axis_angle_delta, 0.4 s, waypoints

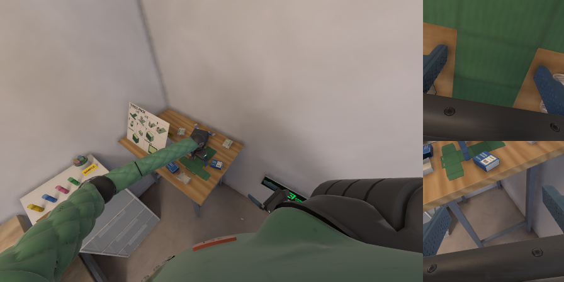R 313 -369 991, 91 23 -36, 26 -97 4, 110. L 677 -166 867, 0 0 -100, 87 49 0, 104. Base. Camera 130 -35 1698, 62 -25 -75, -38 -93 0

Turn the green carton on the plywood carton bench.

right position: 0.0 0.0 0.0; rotation: -0.67 -0.74 0.08 0.1
left position: -0.1 0.1 -0.9; rotation: -0.36 -0.92 0.16 0.2
base: 0.0 0.0 0.0
